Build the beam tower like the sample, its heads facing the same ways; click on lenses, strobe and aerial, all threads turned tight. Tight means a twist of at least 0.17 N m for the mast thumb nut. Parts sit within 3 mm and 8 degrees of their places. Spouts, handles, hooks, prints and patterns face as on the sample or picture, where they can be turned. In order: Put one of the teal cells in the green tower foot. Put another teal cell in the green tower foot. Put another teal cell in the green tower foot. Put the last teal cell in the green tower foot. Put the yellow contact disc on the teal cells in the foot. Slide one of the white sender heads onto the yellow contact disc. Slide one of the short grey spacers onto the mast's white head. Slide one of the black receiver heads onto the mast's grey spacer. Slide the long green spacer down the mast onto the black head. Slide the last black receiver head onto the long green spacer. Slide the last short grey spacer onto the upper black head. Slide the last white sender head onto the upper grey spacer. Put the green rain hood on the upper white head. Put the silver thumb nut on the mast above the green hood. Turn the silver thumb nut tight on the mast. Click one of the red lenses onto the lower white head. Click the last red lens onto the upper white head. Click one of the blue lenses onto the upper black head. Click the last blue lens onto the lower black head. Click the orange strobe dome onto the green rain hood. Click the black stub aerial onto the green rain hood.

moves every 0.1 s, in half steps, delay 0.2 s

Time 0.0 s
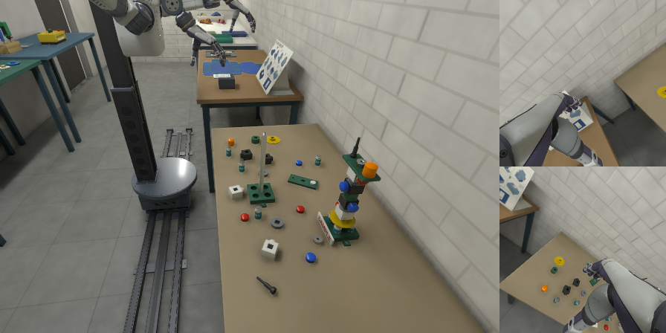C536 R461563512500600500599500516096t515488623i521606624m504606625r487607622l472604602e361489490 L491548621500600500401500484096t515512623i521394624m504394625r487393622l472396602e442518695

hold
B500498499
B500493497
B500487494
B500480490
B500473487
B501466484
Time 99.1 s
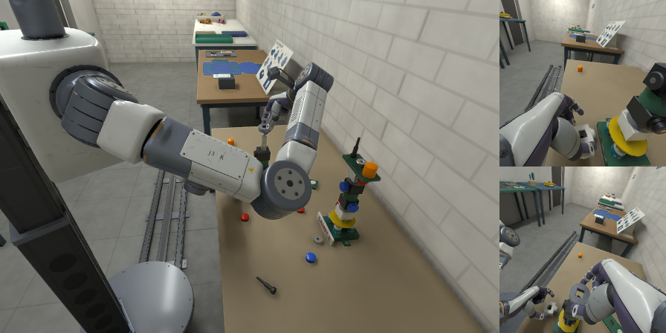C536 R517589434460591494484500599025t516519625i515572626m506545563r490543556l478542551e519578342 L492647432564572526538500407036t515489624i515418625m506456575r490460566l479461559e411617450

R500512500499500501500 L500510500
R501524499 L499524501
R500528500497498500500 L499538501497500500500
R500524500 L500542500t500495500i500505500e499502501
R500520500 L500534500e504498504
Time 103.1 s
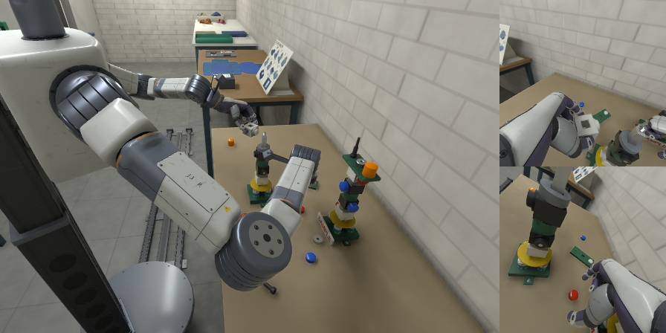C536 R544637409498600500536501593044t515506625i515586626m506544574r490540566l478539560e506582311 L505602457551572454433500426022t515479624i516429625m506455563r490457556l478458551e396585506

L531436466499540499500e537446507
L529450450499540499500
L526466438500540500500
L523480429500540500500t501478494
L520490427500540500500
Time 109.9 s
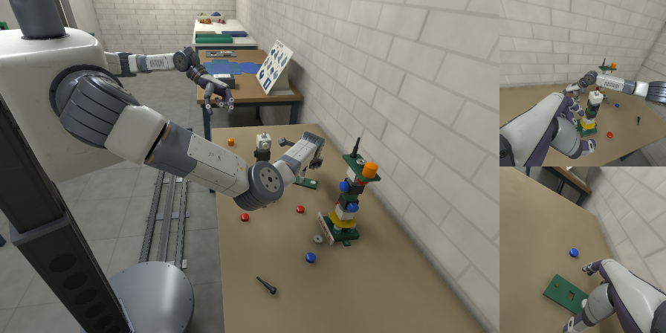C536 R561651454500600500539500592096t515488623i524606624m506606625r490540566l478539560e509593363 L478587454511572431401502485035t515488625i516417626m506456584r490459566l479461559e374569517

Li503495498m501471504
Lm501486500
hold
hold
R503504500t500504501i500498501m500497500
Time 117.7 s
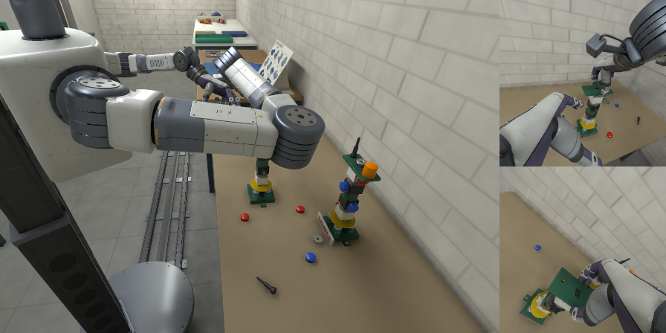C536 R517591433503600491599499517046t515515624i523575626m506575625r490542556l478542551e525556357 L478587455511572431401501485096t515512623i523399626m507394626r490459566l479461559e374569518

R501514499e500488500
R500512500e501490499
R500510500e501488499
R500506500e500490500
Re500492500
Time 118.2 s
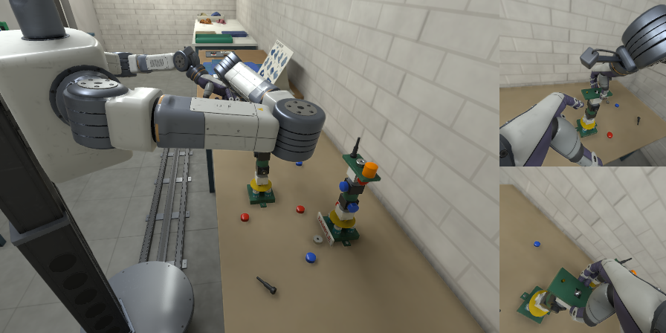C536 R517595432504599488599498517046t515515624i523575626m506575625r490542556l478542551e525553359 L478587454511572431401502485096t515512623i523399626m507394626r490459566l479461559e374569518

hold
hold
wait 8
Rt500515498i500492499m499494499r500501500
R500502503t500507499i500496499m500497499
Rt500499500i500501500m501500500r500499500e500490503
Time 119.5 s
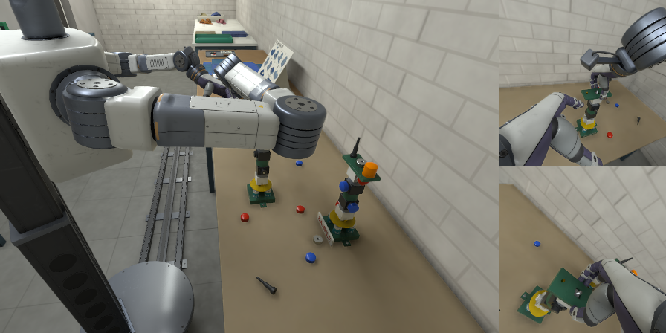C536 R517595432503599488599499517046t515515624i523575626m506575625r490542556l478542551e526552358 L478587454511572431401502485096t515512623i523399626m507394626r490459566l479461559e374569518

R500502500t501498500i500503500m500502500r500499500
R500498500t501496500i500505500m500504500
R499480501t501494500i500508500m500508500r500499502l500499502e501472501
R499460507500496500500t501496500r500499504l500499503e503450503
R502450513500482500500t500499500m500504500l501497504e501440493
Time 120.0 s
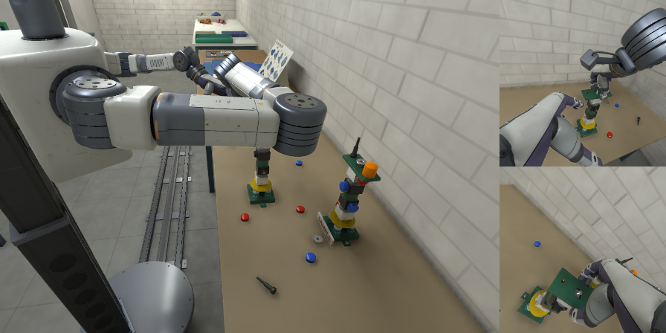C536 R517595433503599489599499517053t515512624i524579626m506579625r490542556l478542551e526550358 L478587454511572431401502485096t515512623i523399626m507394626r490459566l479461559e374569518

R507456519500468503500t500507500i500495500m500495500r500500508l501498507e499456486
R516462527502462504500t500506500i500496500m500495500l501499506
R522468536502460504500t500506500i500496500m500495500r500500505
R523472540503458503500t500502500m500499500
R523474540503460503500t500508499i500495499m500496499r500500499l500500499
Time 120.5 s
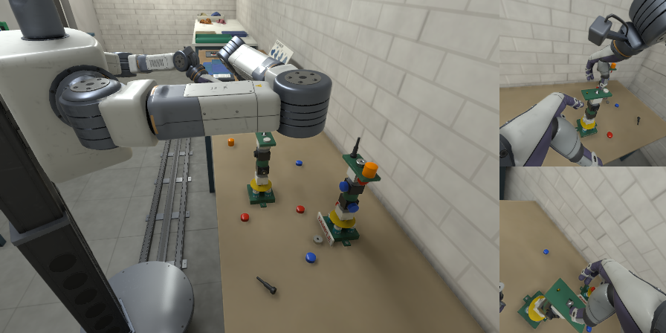C536 R519584438504599490592500538051t515514624i524580626m506579625r490540565l479539559e526539356 L478587454511572431401502485096t515512623i523399626m507394626r490459566l479461559e374569518

R522472541503460503500t500503500i500498500m500498500r500500499l500500499
R522474541503460503500t501511498i500494499m500494499r500500498l500500498
R523476540503460503500t500498500i500499500m500500501r500500501l500500501
R523478540502460504500
R525478541502460504500i500502501
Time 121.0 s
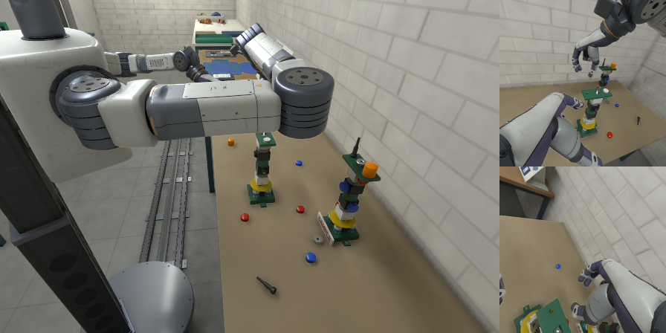C536 R525577448505600493572501569038t516522624i524575625m506574625r490540565l478539558e526538354 L478587454511572431401502485096t515512623i523399626m507394626r490459566l479461559e374569518

R525476541503460503500i500501500e499496510
R523476540503458503500e498492517
R522476541503458503500
R522478541503460503500
R525478541503460503500
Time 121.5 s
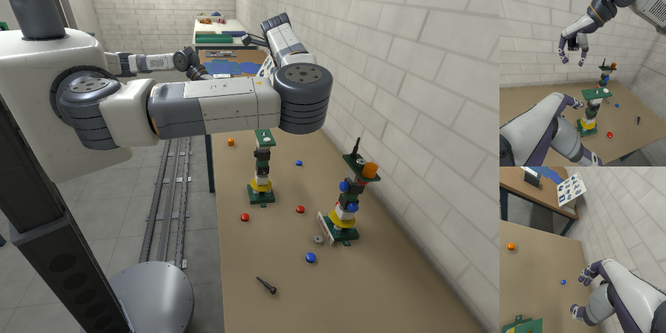C536 R531571459503600496543503590044t515517624i524576625m506576626r490540566l478539560e526537357 L478587454511572431401501485096t515512623i523399626m507394626r490459566l479461559e374569518

R525478541501460501500
R525476541501460501500
R523476540503460503500
R523478540503460503500
R523480537501462501500
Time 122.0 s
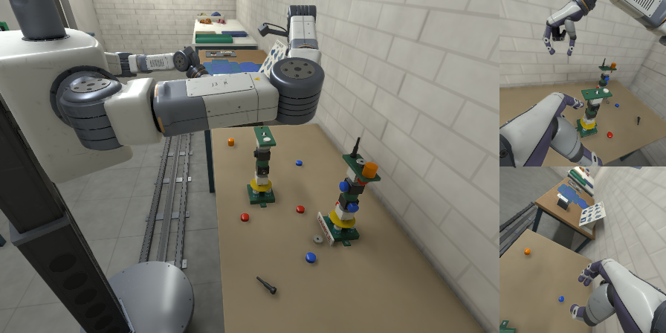C536 R537565470502600498508502600044t515517624i524576625m506576626r490540566l478539560e524538367 L478587454511572431401502485096t515512623i523399626m507394626r490459566l479461559e374569518

R519484533501468501500
R510490519500482500500
R503496505500494500500
hold
hold
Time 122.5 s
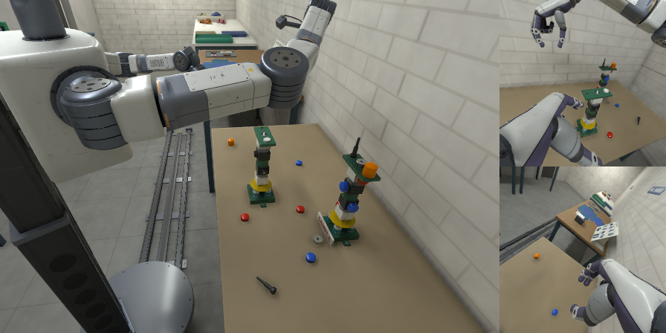C536 R541561478500600499482501598044t515517624i524576625m506576626r490540566l478539560e520537382 L478587455511572431401501485096t515512623i523399626m507394626r490459566l479461559e374569518

hold
hold
hold
B497496493
B492488481
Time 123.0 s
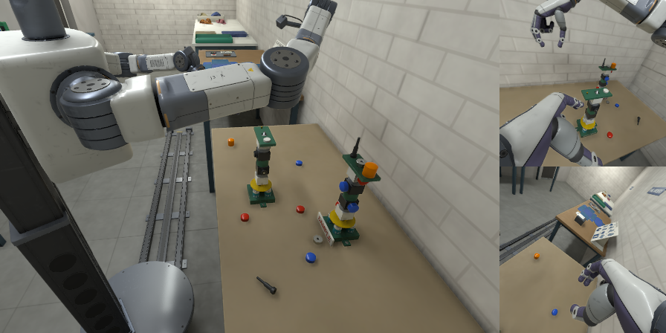C536 R541561478500600500482500598044t515517624i524576625m506576626r490540566l478539560e520537382 L478587455511572431401502485096t515512623i523399626m507394626r490459566l479461559e374569518

B487478467
B483468454
B479460443
B477454435
B478450430
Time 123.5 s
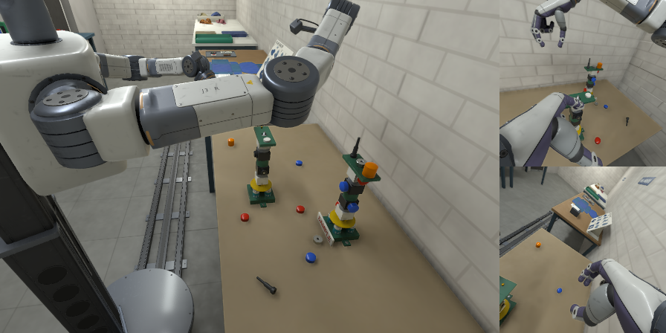C536 R553561448500600499494501600044t515517624i524576625m506576626r490540566l478539560e521537361 L488587432503571430400502497096t515512623i523399626m507394626r490459566l479461559e388569509

B481447428
B485447430
B487449433
B491455441
B495463451
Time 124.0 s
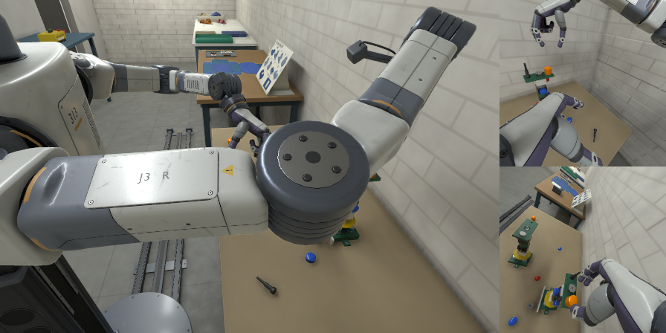C536 R573561372500600500521500598044t515517624i524576625m506576626r490540566l478539560e518537298 L506587374484572432403501524096t515512623i523399626m507394626r490459566l479461559e429569476

B498473463
B499483477
B499493491
hold
hold
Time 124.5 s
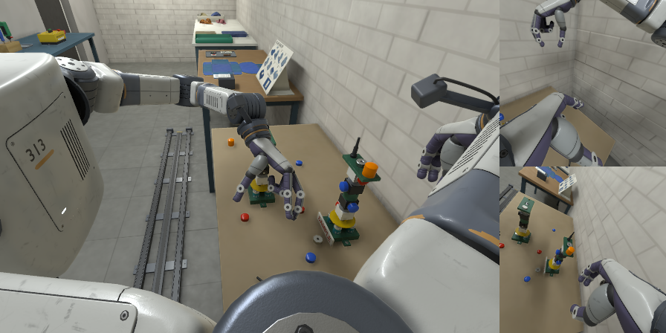C536 R579561329500600500535500594044t515517624i524576625m506576626r490540566l478539560e512537260 L513587341475572435407501538096t515512623i523399626m507394626r490459566l479461559e454569450

hold
hold
hold
hold
hold
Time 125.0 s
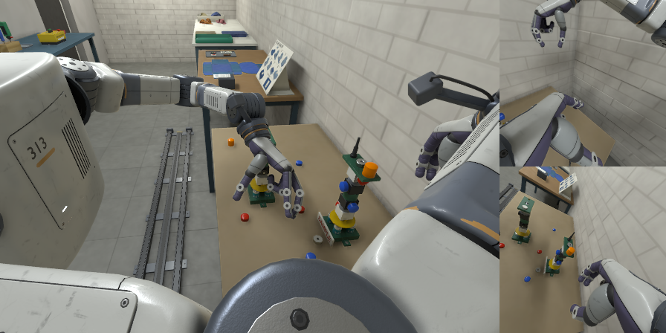C536 R578561331500600500534500594044t515517624i524576625m506576626r490540566l478539560e512537260 L513587343475572435407501537096t515512623i523399626m507394626r490459566l479461559e454569450

hold
hold
hold
R500506500 L500506500
R500516500e500516500 L500516500e500516500
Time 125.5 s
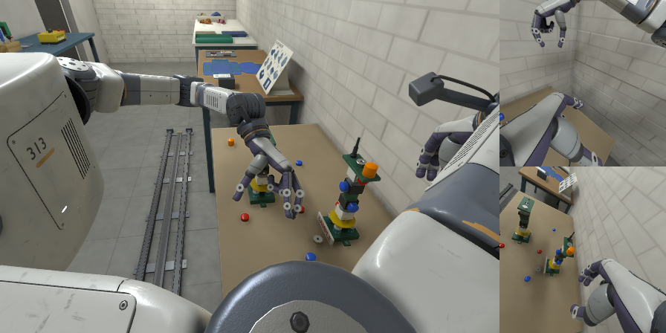C536 R578561331500600500534500594044t515517624i524576625m506576626r490540566l478539560e512537259 L512587343475572435407502537096t515512623i523399626m507394626r490459566l479461559e454569450

R500532500e500532500 L500530500e500532500
R500544500e500544500 L500544500e500542500
R501554499e500548497 L500554500e497548500
R501554499e500548497 L500554500e497548500
R500544500e500544500 L500542500e500542500
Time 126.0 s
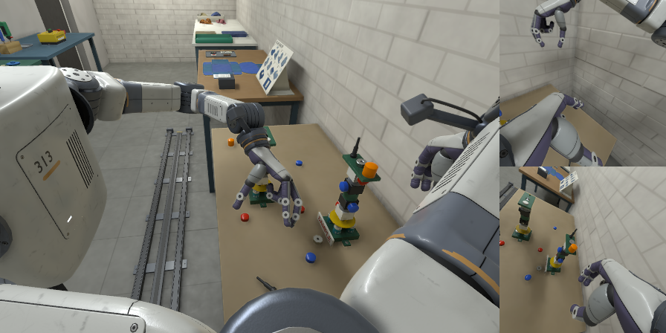C536 R578568331500600500534500594044t515517624i524576625m506576626r490540566l478539560e512542259 L512594343475572435407502537096t515512623i523399626m507394626r490459566l479461559e454574450

R499538501e500542503 L500538500e501540499
R500540500e500540500 L500540500e500540500
R500540500e500538500 L500538500e500540500
R500538500e500538500 L500538500e500540500
R500538500e500540500 L500540500e500540500
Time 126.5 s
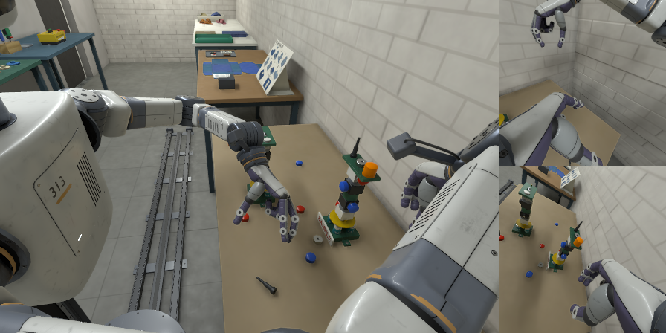C536 R578580331500600500534500594044t515517624i524576625m506576626r490540566l478539560e512554259 L512606343475572435407502537096t515512623i523399626m507394626r490459566l479461559e454586450

R500538500e500540500 L500540500e500538500
R500540500e500538500 L500538500e500538500
R500538500e500538500 L500536500e500538500
R500536500e500536500 L500536500e500538500
R500532500e499534501 L500534500e501536501
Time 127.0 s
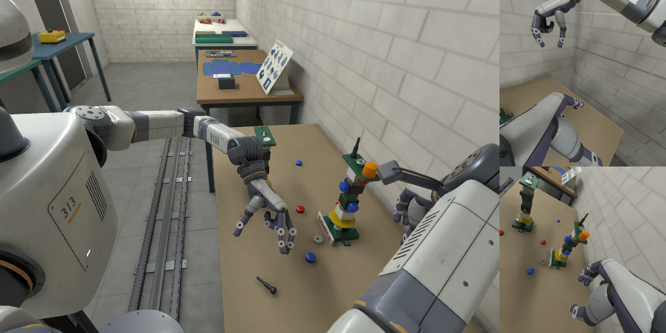C536 R578590331500600500534500594044t515517624i524576625m506576626r490540566l478539560e512564259 L512616343475572435407502537096t515512623i523399626m507394626r490459566l479461559e454596450

R500522500e500528503 L500524500e504530501
R500510500
hold
hold
hold
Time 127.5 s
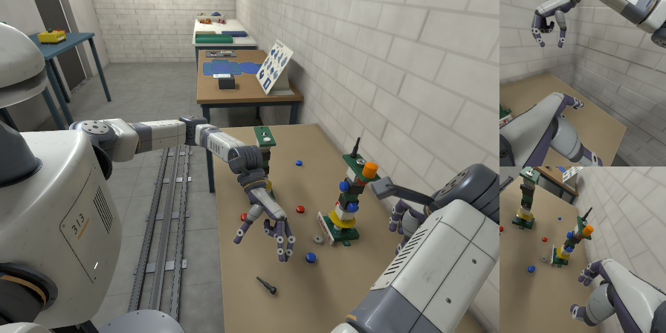C536 R579596331500600500534500594044t515517624i524576625m506576626r490540566l478539560e512572259 L513622343475571435407501537096t515512623i523399626m507394626r490459566l479461559e454604450

hold
hold
hold
hold
hold
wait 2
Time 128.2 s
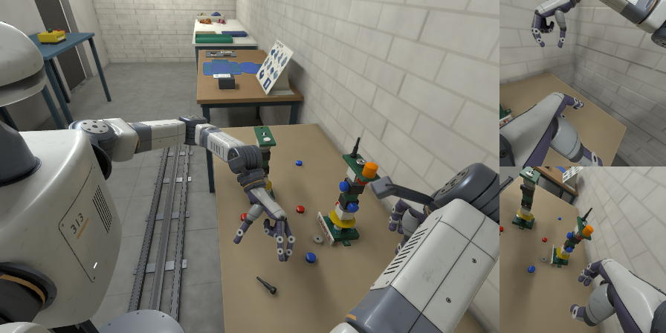C536 R578596331500600500534500594044t515517624i524576625m506576626r490540566l478539560e512572259 L512622343475572435407502537096t515512623i523399626m507394626r490459566l479461559e454604450

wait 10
R500520500 L510506509504488504500t500484502i501508500m500511500
R500546500 L521510519509476508500t500482502i501509500m500512500
R501576499 L527514521513468509500t500484501m500511500
R501594499 L528514523513466509500t500489500i500508499m500511500
R500608497 L530516524513464509500t500488500i500509500m500512500
R500616500e495558488 L530516524515464511500t500494500i500510500m500512500
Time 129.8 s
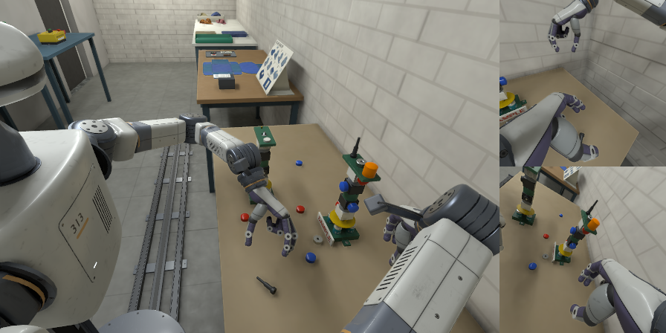C536 R579607331500600500534500594044t515517624i524576625m506576626r490540566l478539560e512576258 L517624346482575436402495521072t515494625i524408626m507406626r490459566l479461559e454602450

R500618500e494556492 L530514524515464511500t500495500i500511500m500512500
R500618500e493554496 L530514524513464509500t500498500i500504500m500505500
R501610499e492552500 L530516524513466509500t500498500i500505500m500505500
R501602499e492546503 L530514524515466511500t500497500
R500578500 L530514524515466511500t500499500
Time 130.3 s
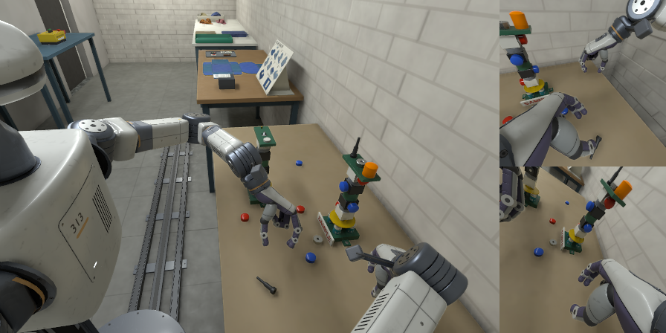C536 R579637330500600500534500594044t515517624i524576625m506576626r490540566l478539560e511591255 L525628353495581442402485488048t515485625i524421626m507422626r490459566l479461559e458601448

R500556500 L528516523513464509500t500492499i500505499m500505499r500500499l500500499
R500528500 L529516521513464509500t500498500i500501500m500501500r500501500l501500500
L531514522515466511500
L531514522515466511500i500498500m500498500r500500501l500500501
L528516523515466511500
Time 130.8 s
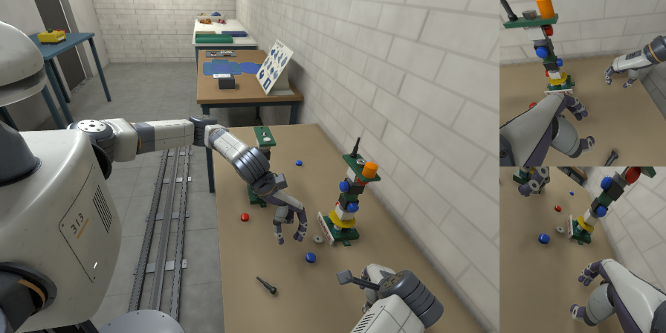C536 R579652330500600500534500594044t515517624i524576625m506576626r490540566l478539560e509600257 L533632359504587452412480456039t515480624i524426625m507426625r490460565l479461559e465600442

L531514522513464509500t500501500e532490467
L531514522513464509500e532486467
L531516522515466511500
L531516522515466511500
R500500500 L531514522513466509500
